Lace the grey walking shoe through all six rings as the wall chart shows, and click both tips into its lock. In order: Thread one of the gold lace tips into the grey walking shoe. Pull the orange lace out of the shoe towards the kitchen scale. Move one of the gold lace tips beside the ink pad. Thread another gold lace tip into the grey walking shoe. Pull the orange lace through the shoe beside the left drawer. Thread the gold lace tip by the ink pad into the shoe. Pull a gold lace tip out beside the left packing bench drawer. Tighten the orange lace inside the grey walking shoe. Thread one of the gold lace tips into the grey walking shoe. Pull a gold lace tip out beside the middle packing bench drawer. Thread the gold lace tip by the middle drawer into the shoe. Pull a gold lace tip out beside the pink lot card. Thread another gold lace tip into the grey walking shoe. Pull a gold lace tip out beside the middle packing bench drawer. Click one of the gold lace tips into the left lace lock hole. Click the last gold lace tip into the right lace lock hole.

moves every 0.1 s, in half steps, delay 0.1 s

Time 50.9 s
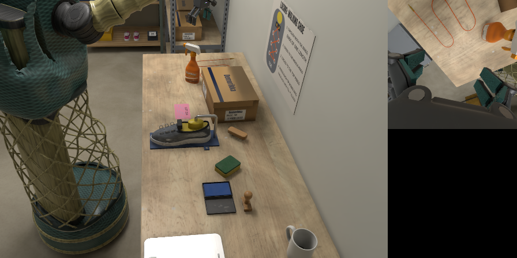C540 R518687717492599506434499425112e512584604

R565558476504460495500e525556482
R563558472504460495500e522554480
R561556468503462497500e520550480
R559554466501464496500e518550479
R556554464501466496500e517548480
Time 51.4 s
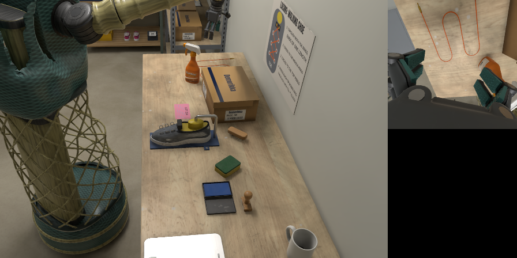C540 R536703710492600505467502405112e519600599

R555554460500468497500e515548479
R552548460500470497500e512542479
R549544460498472496500e510536479
R542540462498474496500e508532481
R538538461500478497500e508530481
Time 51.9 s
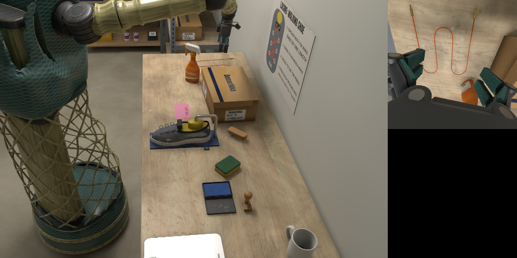C540 R551717700493600502497502400112e523612594

R535534464498480499500e505526481
R530528468498482499500e506526487
R525524474498484499500e503518484
R521520475498488499500e503516490
R515514482498492499500e502512491
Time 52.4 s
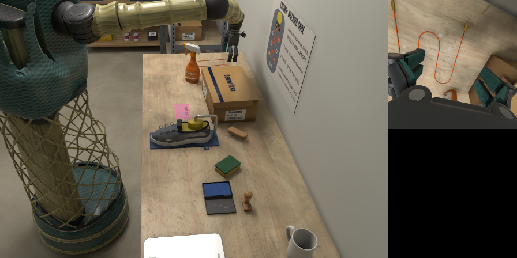C540 R561727691494600500517501401112e525619589

R509510486498494499500
R504506493
R501500498501498498500
R500498500
hold
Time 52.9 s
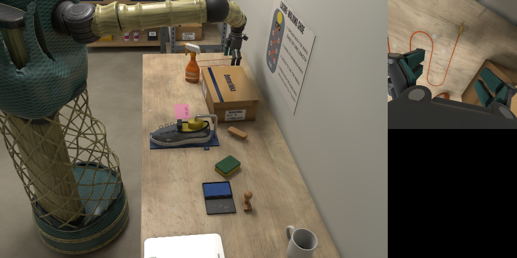C540 R564729688495600499522500402112e525621588

hold
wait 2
R497498500
R496496502
hold
R497498500
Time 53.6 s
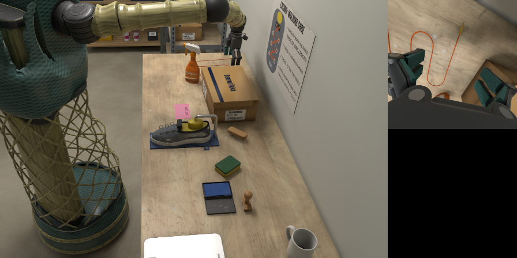C540 R563729688495600499522500402112e525621587

hold
hold
R504508501500500500489
R512520502500500500460
R522536505497502500460
R529548509497502500460
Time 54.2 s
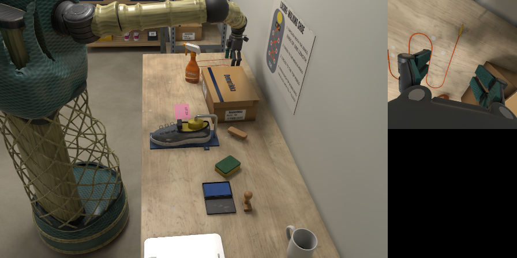C540 R565732688495600499522500402083e525622589

R532554509500502500460
R530550507501502498466
R522534505e499528520
R513520503e499520510
R504508501500500500500
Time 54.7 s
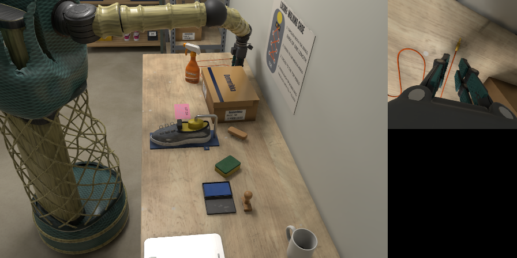C540 R573744690494600498520500402024e524630598

hold
hold
hold
R503508500
R506516500500500500496
R507524501
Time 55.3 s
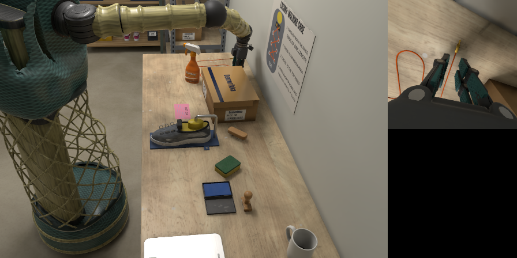C540 R574746690494600498520500402024e524631599

R506526502
R502520501
R500510500
hold
R500502500
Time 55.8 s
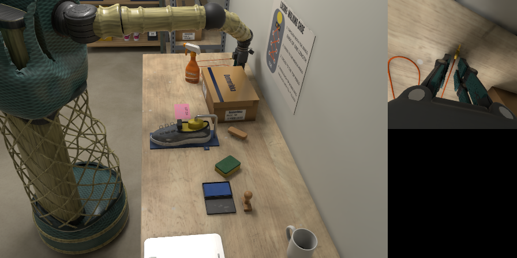C540 R575751690494600498520500402020e524635602

R500502500500500500480
hold
hold
hold
R497498500
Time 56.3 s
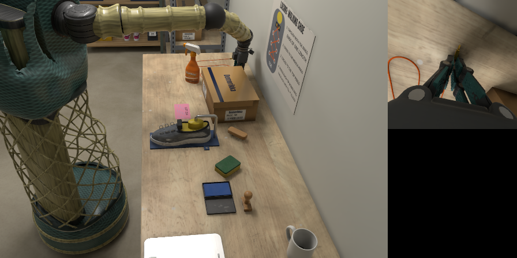C540 R575751690494600499520500402006e524635602

R497488500
R500478500
R500470500
R497470500
R497478500
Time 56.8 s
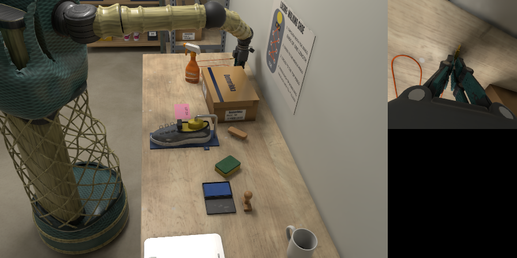C540 R575748690494600499520500402006e524633601

hold
hold
hold
R487484503498502499500e500494487
R473462504498504499500
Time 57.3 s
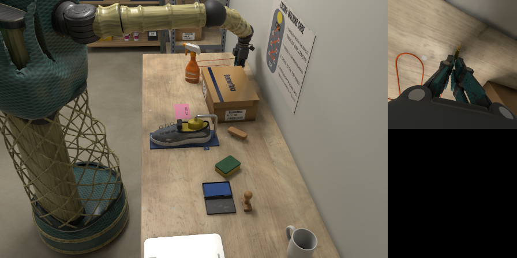C540 R575745690494600498520500402006e524631600

R455436507500508500500
R439414511500510500500
R429406511500510500500
R423406514499510502500e497450466
R419416516499512502500
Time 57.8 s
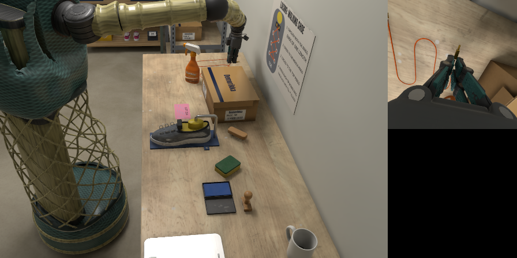C540 R562728692495600499513500401006e524619592

R415420517499512502500
R410422521499512502500
R407424521499512502500e492460491
R404430521499514502500e492466494
R404438521499514502500e492466501
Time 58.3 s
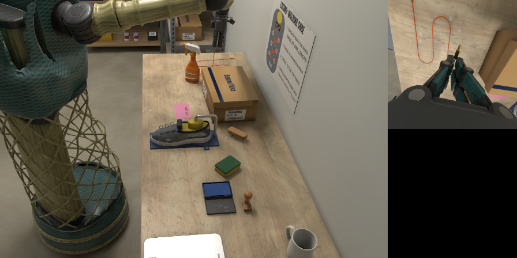C540 R539707697495600500502500400006e523607586

R401456519499514502500e492470509
R398480519499516502500e493476515
R392506517499520502500e494484523
R389524517500520503500
R388534516500520503500
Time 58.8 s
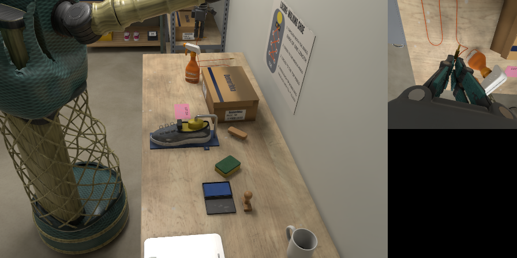C540 R512698701495600500487499401006e521600589

R390540513500520500500e493494546
R394548505500520500500e494500545
R398556498502518501500e494504545
R403564492502516501500e495510543
R407568487502514501500
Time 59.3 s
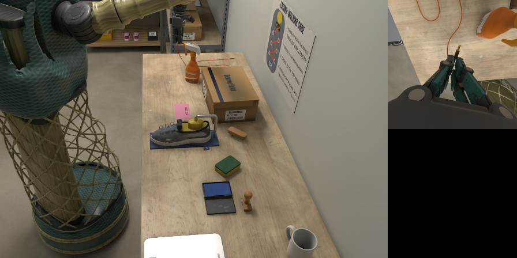C540 R483710703495600501469499405006e518598601

R411570485499514502500
R417562488500512500500e491516555
R437546491502510501500
R461530494502506501500
R483514496
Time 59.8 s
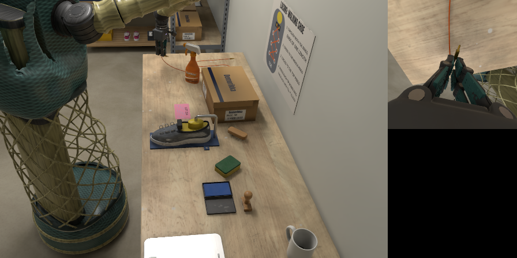C540 R461727700495600502458500409006e516602615

hold
hold
hold
hold
hold
B496500497
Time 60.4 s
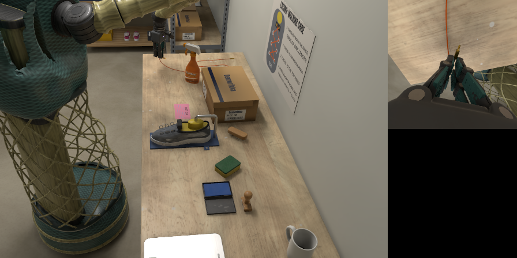C540 R459729700495600502457500410006e516603616

B487500490
B474500480
R496494492 B462501470
B452502462
B444502458
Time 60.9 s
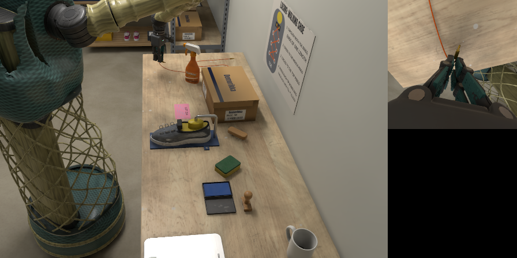C540 R459729685495600502452499412006e511603598

R498498499500502500500 B439502456
B437503454
B439503454
B444502459
B451502466
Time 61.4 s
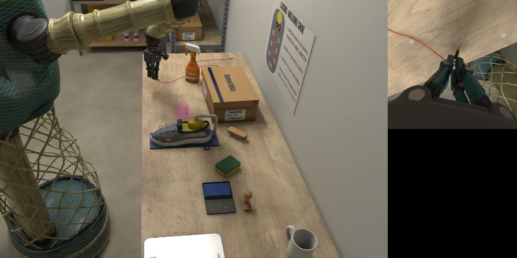C540 R454729636495600503437500422006e491603542

B461501472
B473501481
R500504506 B486500490
hold
hold
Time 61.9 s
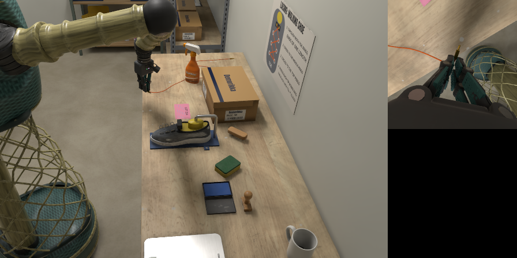C540 R447728610496600504430500428006e476603514

hold
hold
hold
hold
R504500483
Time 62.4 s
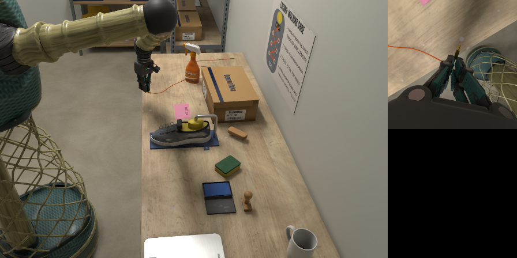C540 R447729611496600504430500428006e476603514

R505498457
R509496424502502501500e496504418
R514496399502504501500e491510383
R518496388503504503500e482516360
R520494386503504505500e471522353
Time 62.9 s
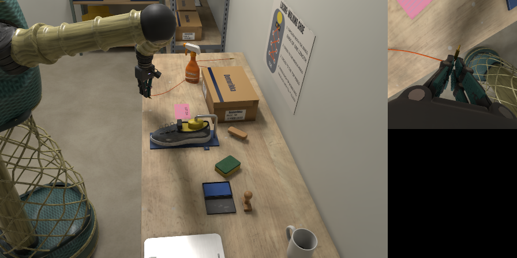C540 R450728596495600505429500429006e475603497

R521490397505506507500e464530347
R522486409506508508500e456540351
R522486417509508508500
R522488427512510507500
R522490433512510505500
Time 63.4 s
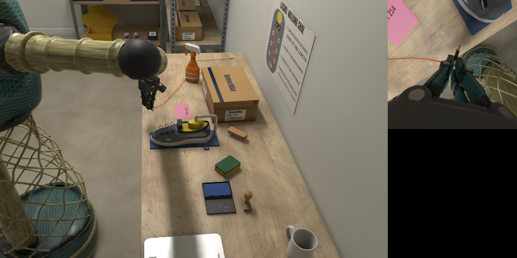C540 R456726569489599513425500433006e464613456

R520494439513512500500
R520498449514516493500
R517500454515520489500
R518502460514522483500
R519506461515524479500e409598421
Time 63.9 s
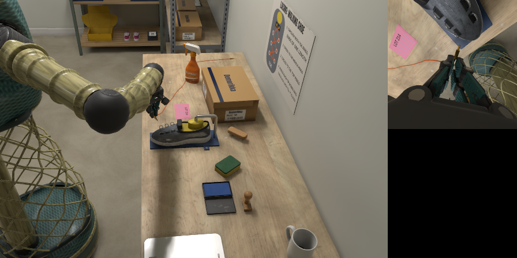C540 R462725553494596527417510445006e444635424

R521508463516526477500e410578433
R514508470513522482500
R508504481509514486500
R505500491504508493500
hold
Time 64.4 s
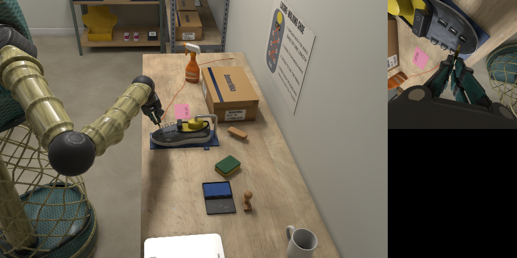C540 R466726544516591538412530464006e424654409

hold
hold
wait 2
R499500502
R500502500
hold
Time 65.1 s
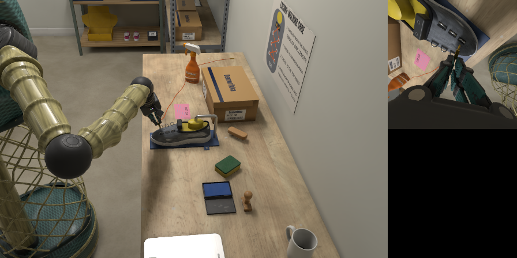C540 R466726544517591538411531466006e423655408

hold
R499500502
R499504504
R499510504
R500520506500502500500
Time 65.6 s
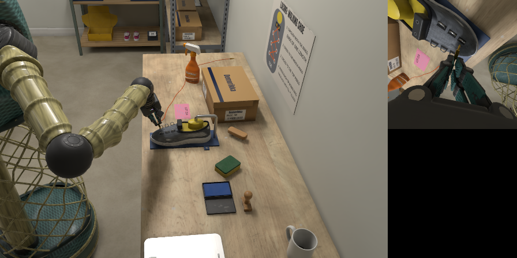C540 R466728544517591538411531466006e423654408

R500526506
R504524495500502500500
R507516485
R508510481
R508508484
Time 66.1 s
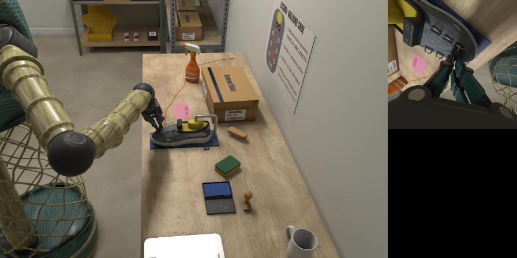C540 R468733543517591538411531467006e424654409

R506506490
R504504495
hold
R500498500500500500510
R499498502500500500509
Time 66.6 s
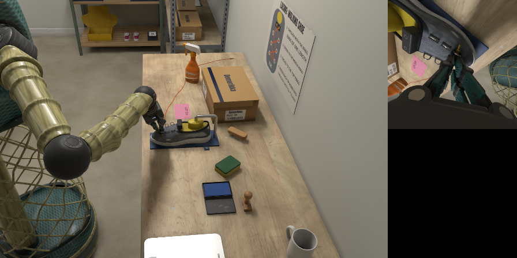C540 R469735540517591538411531467006e422655408

hold
hold
R500498500
R497488497
R495478493
R492472491
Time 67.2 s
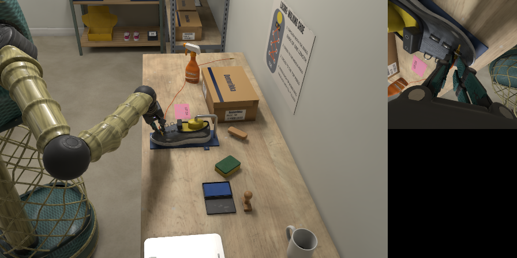C540 R469734540517591538411531467015e421656407

R495474488500502500500
R500488479502514504500
R504502467505526509507
R512514455507530514500
R515520450505528512516e447536482
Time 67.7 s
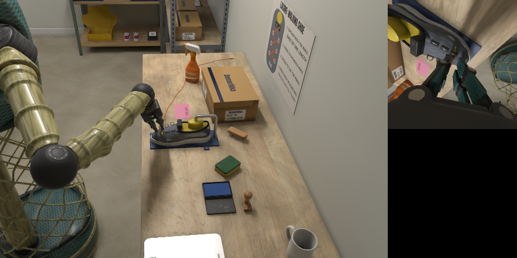C540 R469729535518591538407528477016e412661403

R516522459502518507500
R515518473
R507510488500502500500
hold
hold
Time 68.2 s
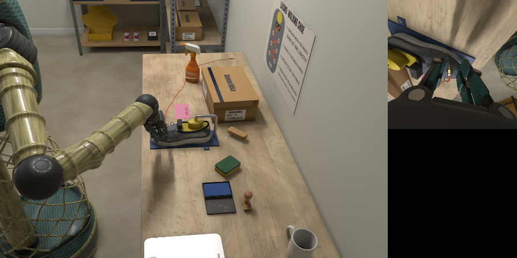C540 R473734525518591538403523491032e403666400

hold
R503502503500500500497
R505508504500500500487
R506512505
R506516508
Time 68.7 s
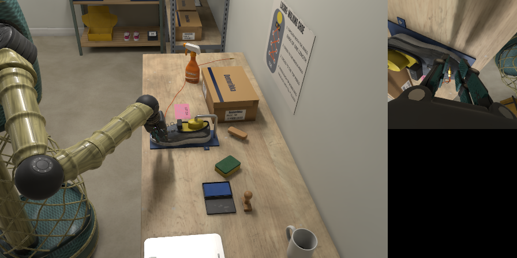C540 R473735526518591538403523491019e404666400

R505516509
R504518511
R504510508
R499506507
hold
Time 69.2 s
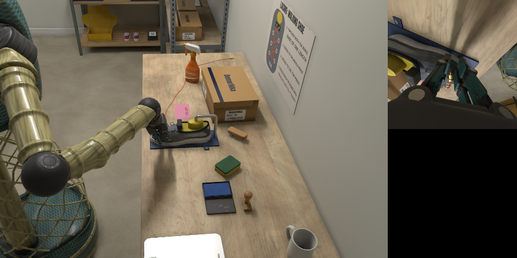C540 R475739527518591538403523491019e408664401

hold
R499500504
R499500504500500500491
R499500504500500500491
R499500504500500500491
R499500504498500499490
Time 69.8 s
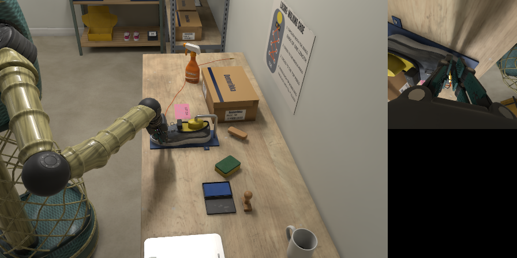C540 R474739527517591538403522491010e408664402

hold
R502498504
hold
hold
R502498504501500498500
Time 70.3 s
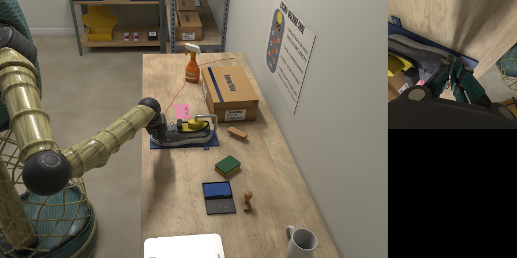C540 R474739527518591538403523491006e409664402

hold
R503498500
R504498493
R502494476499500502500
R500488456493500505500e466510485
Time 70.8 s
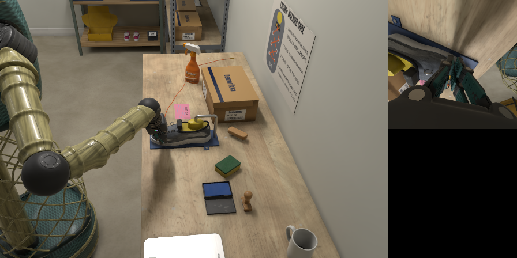C540 R474739527518591538403523490006e408664401

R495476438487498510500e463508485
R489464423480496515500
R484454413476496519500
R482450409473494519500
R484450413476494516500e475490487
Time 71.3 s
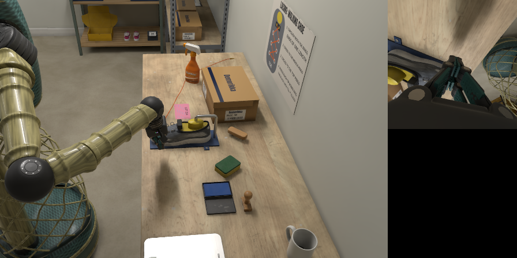C540 R473732509507596527402512486000e398665397

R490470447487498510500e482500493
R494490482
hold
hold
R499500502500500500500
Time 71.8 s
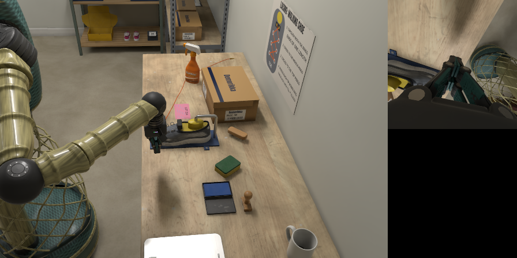C540 R470725497500599517401503483000e394664395

R499498502501500498510
R499500507503500497508
R500502521505502497526
R502506541511502493500
R502510559516504487526
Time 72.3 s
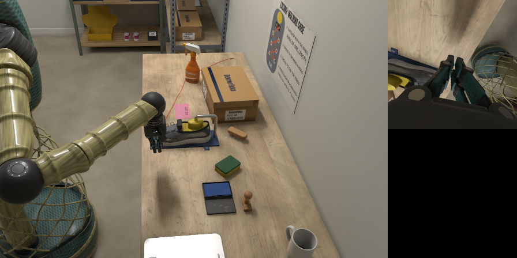C540 R470726499502598519401505484007e394665395

R500514565517504486500
R500514562516504487500e508516506
R501516555515502489500
R502518551513502490500
R501518545509502492500
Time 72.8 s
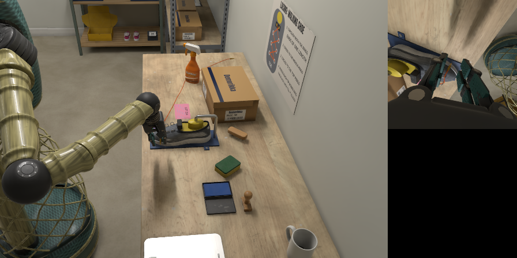C540 R471730515512594532402517488033e397667397

R501516540508502494500
R500512531507502495500
R499508520505500497500
R499502510
hold
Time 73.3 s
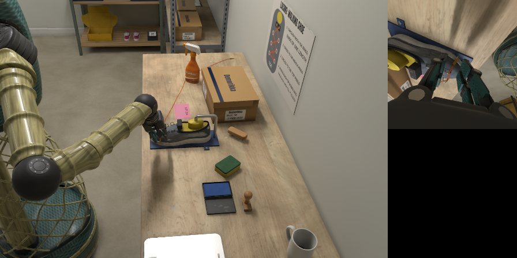C540 R472734525518591538403523491033e402666399

R499500502
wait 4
R502498501
hold
hold
R499504502500502500495
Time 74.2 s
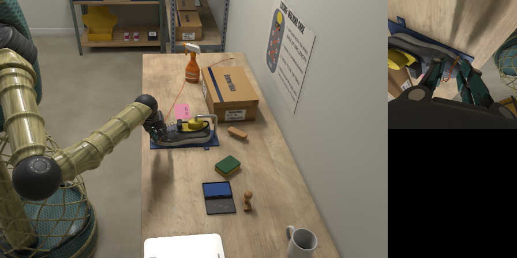C540 R472734525518591538403523490033e403666399

R499510504500502500484
R499516507e507502504
R502518507e509502505
R504518508e512500505
R502514510
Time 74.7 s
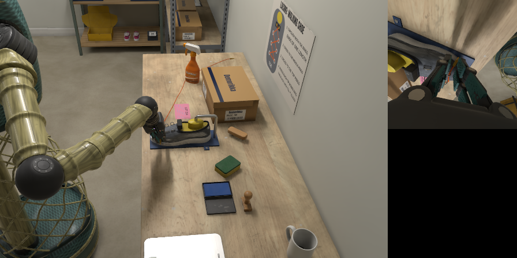C540 R472737526518591538403523491017e404666400

R499510507
R500504503
hold
hold
R499500502500500500484
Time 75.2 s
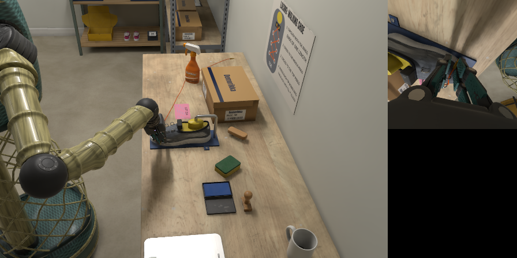C540 R472739527518591538403523491017e406666401

hold
hold
R500500503
hold
hold
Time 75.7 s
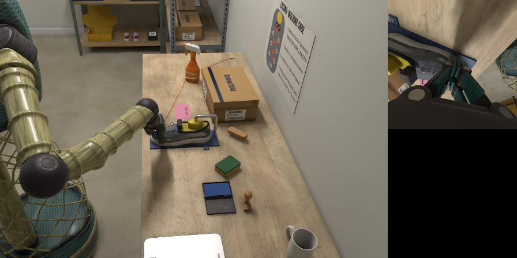C540 R472740527518591538403523491000e407666401

R500500494
R500498487
R499492470496498502500
R497484453491498505500
R493472437484496513500
